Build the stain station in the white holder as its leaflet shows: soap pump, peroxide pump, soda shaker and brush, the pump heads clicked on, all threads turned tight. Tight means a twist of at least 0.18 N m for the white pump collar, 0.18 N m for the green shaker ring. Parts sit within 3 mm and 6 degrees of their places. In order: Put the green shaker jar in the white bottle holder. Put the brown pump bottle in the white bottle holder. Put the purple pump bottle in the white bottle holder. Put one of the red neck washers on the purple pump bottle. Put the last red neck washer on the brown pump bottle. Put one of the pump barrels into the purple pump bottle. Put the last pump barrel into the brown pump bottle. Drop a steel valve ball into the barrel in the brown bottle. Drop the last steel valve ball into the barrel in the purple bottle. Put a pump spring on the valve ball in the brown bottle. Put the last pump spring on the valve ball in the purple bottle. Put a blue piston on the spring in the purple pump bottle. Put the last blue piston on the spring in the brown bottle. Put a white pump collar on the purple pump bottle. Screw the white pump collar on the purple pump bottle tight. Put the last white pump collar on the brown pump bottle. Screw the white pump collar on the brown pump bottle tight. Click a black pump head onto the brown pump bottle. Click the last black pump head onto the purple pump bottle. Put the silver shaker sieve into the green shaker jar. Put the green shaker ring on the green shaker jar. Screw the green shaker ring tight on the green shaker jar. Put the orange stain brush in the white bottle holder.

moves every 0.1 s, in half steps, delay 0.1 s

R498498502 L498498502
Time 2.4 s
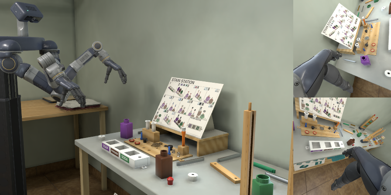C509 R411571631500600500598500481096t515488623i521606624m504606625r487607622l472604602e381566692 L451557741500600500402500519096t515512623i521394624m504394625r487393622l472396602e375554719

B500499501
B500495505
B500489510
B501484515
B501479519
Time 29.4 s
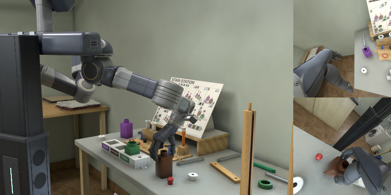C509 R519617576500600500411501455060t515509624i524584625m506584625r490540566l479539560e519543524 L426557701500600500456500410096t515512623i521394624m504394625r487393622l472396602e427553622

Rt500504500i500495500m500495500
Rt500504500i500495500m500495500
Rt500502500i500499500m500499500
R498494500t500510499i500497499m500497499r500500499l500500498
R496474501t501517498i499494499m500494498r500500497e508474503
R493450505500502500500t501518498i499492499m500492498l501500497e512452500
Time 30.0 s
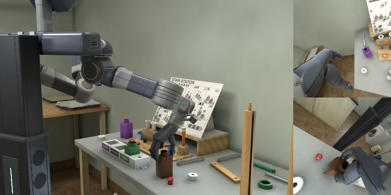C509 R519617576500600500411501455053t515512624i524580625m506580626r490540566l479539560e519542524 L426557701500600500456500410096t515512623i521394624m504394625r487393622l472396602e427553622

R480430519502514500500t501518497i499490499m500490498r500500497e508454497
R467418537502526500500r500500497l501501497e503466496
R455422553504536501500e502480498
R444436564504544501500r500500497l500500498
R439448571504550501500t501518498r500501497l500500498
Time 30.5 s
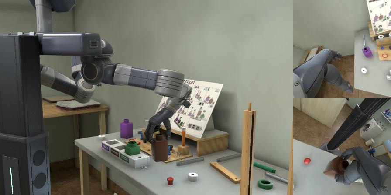C509 R512598585501600502403501475051t515513624i524579625m506579625r490540561l479540555e520532523 L425557701500600500456500410096t515512623i521394624m504394625r487393622l472396602e427554622

R437456575506552501500
R434464578506552501500r500501498l500501498
R432472580506554503500
R432476582508556503500
R432480582508556503500r500501498l500501499e509506519
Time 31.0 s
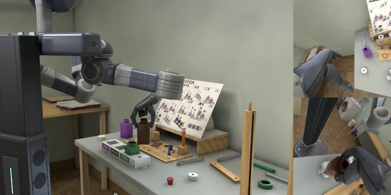C509 R494588606501600506403500524051t515513624i524579625m506579625r490541558l478540552e521536525 L426557701500600500456500410096t515512623i521394624m504394625r487393622l472396602e427554622

R430488582508556503500e512502531
R433498584506556503500e520496542
R432512582509556505500r500502499l500501499e522492556
R436528579509552505500e523498568
R444550566509544505500e515520569
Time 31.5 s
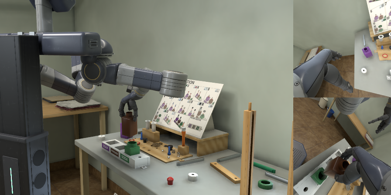C509 R476588629502599511428494569051t515513624i524579625m506579625r490543556l478542551e526534538 L425557701500600500456500410096t515512623i521394624m504394625r487393622l472396602e427554622

R456570550506534503500e504552558
R471568528506520501500e494560531
R485554510e489548512
R494532501
hold
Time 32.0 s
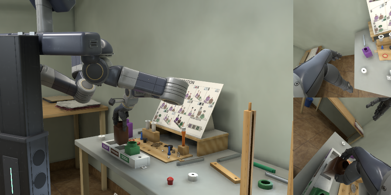C509 R469602638502599514444490582051t515513624i524579625m506579625r490543555l478542551e526544546 L426557701500600500456500410096t515512623i521394624m504394625r487393622l472396602e427554622

hold
hold
R498504500500502498500
R500510500499502496500
R498512500
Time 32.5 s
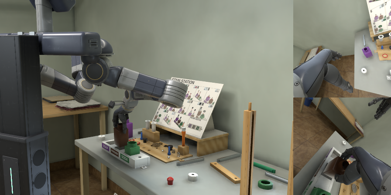C509 R469604638503599514444490582051t515513624i524579625m506579625r490543555l478542551e525546546 L426557701500600500456500410096t515512623i521394624m504394625r487393622l472396602e427554622

R498510498
R497506494
R497502490
R496504497496500501500
R497510504492500501500
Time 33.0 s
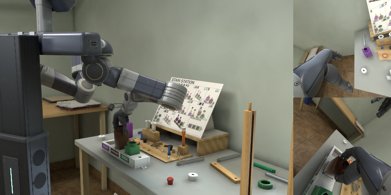C509 R469607637504599514444491583051t515513624i524579625m506579625r490543555l478542551e525547546 L426557701500600500456500410096t515512623i521394624m504394625r487393622l472396602e427554622

R500516512486500502500
R502522516484500502500
R502526514486500502500
R501526510490500501500
R499522504
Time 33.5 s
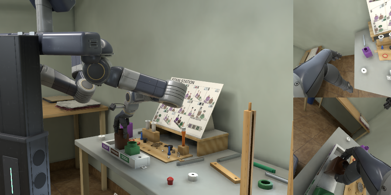C509 R469612640502600503444499583051t515513624i524579625m507579625r490543555l478542551e526547554 L426557701500600500456500410096t515512623i521394624m504394625r487393622l472396602e427554622

R498514500
R496506499
hold
hold
hold
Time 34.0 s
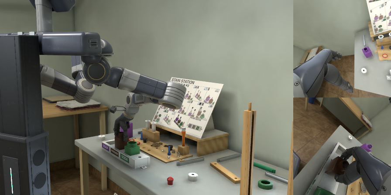C509 R469615641502600501444501583051t515513624i524579625m506579625r490543555l478542551e525548556 L426557701500600500456500410096t515512623i521394624m504394625r487393622l472396602e427554622

R498498500500498500500t501509499i500496500m500496499 L477498509
Rt499500500i500499500m500499500 L452498521
Rt500498500i500501500m500501500 L430500534
R496496499500502500500t500498500i500503500m500503500 L415500544
R498478498t500497500i500504500m500504500 L407500547e479482569
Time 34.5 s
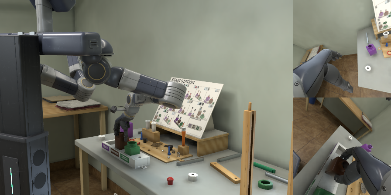C509 R469615641502600500444501583055t515510624i524581625m507581625r490543555l478542551e526548556 L412557708500600500456500410096t515512623i521394624m504394625r487393622l472396602e424552632

R498456502500502500500t500493500i500508500m500508500r500499502l500499501 L407500545e473482570
R498438518500510500500t500492500i500509500m500509500r500496504l501498505e509470521 L407498545e469480571
R497430541500520500500r500499505l500499503e507474539 L407498545e463480570
R499444569500532500500t500498500r500499503l501498506e501490564 L407500545e457480568
R498464591500542500500r499501505e491504586 L405500547e452482567
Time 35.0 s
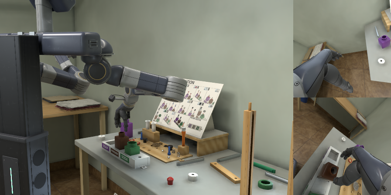C509 R470602647501600500453500589073t515503624i524590625m507591625r490541560l478540554e527543560 L390557719500600500456500410096t515512623i521394624m504394625r487393622l472396602e418547647

R500480603502548500500e483514597 L407500547e446480564
R500490605502550500500l500500502e473516598 L407500545
R500498605502550500500r500500502e465514600 L409498543
R500502603502550500500e455512601 L413498540
R502504603502550500500e447508600 L430498534
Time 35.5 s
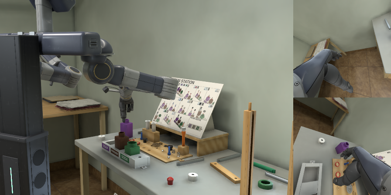C509 R470598678501600500501500600073t515503624i524591625m507591625r490541565l478539559e519546590 L363557732500600499456499410096t515512623i521394624m504394625r487393622l472396602e399541667

R502506605502550500500r500499501e438506597 L451498523
R502506605502550500500e428496598 L475498509
R504508604500550500500e416494596 L492498501
R505510600502548500500e407490591
R504516592502546500500e398490582
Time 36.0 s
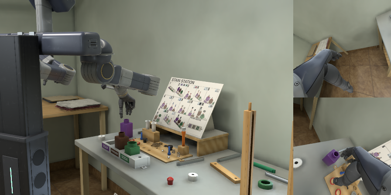C509 R469600705500600499542501591073t515503624i524591625m507591625r490540566l478539559e503545611 L356557736500600500456500410096t515512623i521394624m504394625r487393622l472396602e393539671

R503520570502536498500e409494559
R502526544502522498500e430500538
R505518520502510500500
hold
L503496496
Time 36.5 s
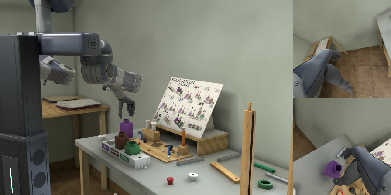C509 R470605719500600500562500578073t515503624i524591625m507591625r490540566l478539559e484544624 L355558736500600500456500410096t515512623i521394624m504394625r487393622l472396602e393539670

hold
hold
R500500498
hold
L501496496
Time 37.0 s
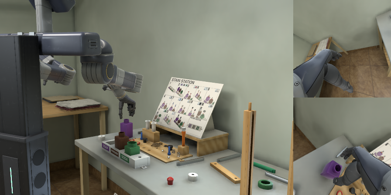C509 R470605719500600500562500579073t515503624i524591625m507591625r490540566l478539559e484544624 L356557736500600500456500410096t515512623i521394624m504394625r487393622l472396602e393539670

hold
hold
L499498496
hold
R501504496
R501520496500502500500
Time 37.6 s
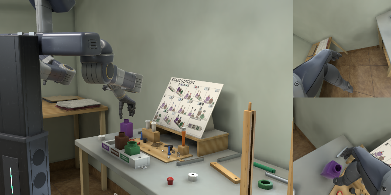C509 R470605719500600500562500579073t515503624i524591625m507591625r490540566l478539559e484544624 L356557736500600500456500410096t515512623i521394624m504394625r487393622l472396602e393539671

R501534496
R499540496
R499540496
R501532496
R501520496
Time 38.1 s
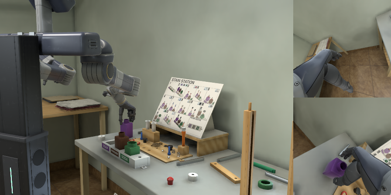C509 R470616719500600500563500578073t515503624i524591625m507591625r490540566l478539559e481549624 L356557736500600500456500410096t515512623i521394624m504394625r487393622l472396602e393539671

hold
hold
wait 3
R503498496
hold
hold
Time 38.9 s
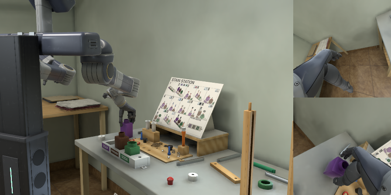C509 R470617719500600500563500578073t515503624i524591625m507591625r490540566l478539559e480549624 L356557736500600500456500410096t515512623i521394624m504394625r487393622l472396602e393539671

hold
R499500494t500505500i500495500m500495500
R499502494
Ri500495500m500495500
Rt500504500i500495500m500495500
Rt500504500i500495500m500495500
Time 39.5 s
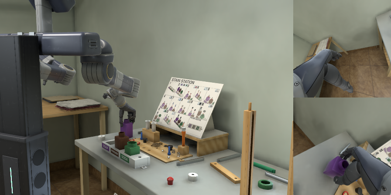C509 R470617718500600500563500578063t515507624i524586625m507586625r490540566l478539559e481550624 L356557736500600500456500410096t515512623i521394624m504394625r487393622l472396602e393539671

Rt500504500i500495500m500495500
Rt500504500i500495500m500495500
Rt500504500i500495500m500495500
Rt500499500i500499500m500498500
R501494496t500506500i500498500m500498500
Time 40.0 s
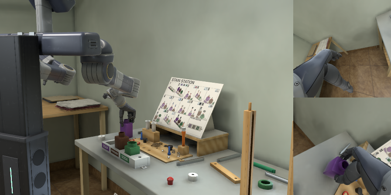C509 R470617718500600500563500578053t515511625i524579625m507579625r490540566l478539559e481550624 L356557736500600500456500410096t515512623i521394624m504394625r487393622l472396602e393539671

R498478488t501514499i499495500m500495499r500500497l501500498
R495460474502502500500t501520497i499492499m500493498
R489452445504508499500t501517498r500500497l501501497e553488477
R480456414506512499500t501518498i499490499m499490498r500500497e562494467
R476464398506514499500l501501498e557504462
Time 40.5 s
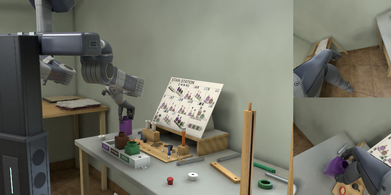C509 R469610713500600502565499576051t515513624i524579625m507580625r490540563l479539557e488548621 L356557736500600500456500410096t515512623i521394624m504394625r487393622l472396602e393539671

R474470395506514499500r500500497l500500498e546510464
R474472395506516499500m500491498l500500498e536510467
R474472395504516499500t501519497r500501497l500500498e527512472
R472476395504514501500e521514475
R472478395506514501500t500519497r500501498l500501498e515516478
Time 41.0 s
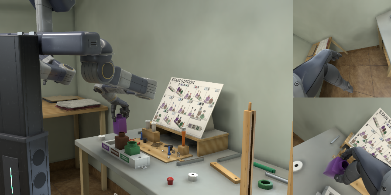C509 R461601683502600509575493566051t515513625i523579626m506579625r490541559l478540553e502551610 L356557736500600500456500410096t515512623i521394624m504394625r487393622l472396602e393539670

R474486395506516499500e508522481
R475502401504516499500r500501498e500528484
R480520428502510500500
R488532459500506500500
R495524480
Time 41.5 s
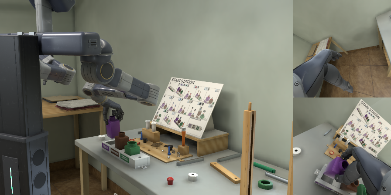C509 R456600661503599514582490556051t515513624i523579626m506579625r490542557l478541552e503556606 L356557736500600500456500410096t515512623i521394624m504394625r487393622l472396602e393539671

Rr500501499l500501499
R500500498
hold
hold
hold
